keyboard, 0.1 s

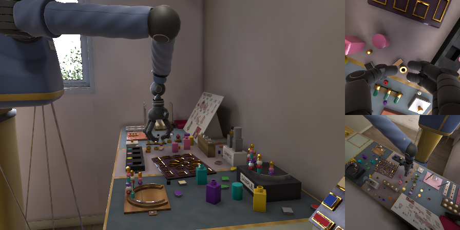R -73 335 1334, 0 100 -1, -86 0 -51, 20, tips 0 -22 159, 15 20 160, -15 20 160. Camera 393, 0 15 99, 100 1 0

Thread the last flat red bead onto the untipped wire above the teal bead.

> d1 f5 w20 e1
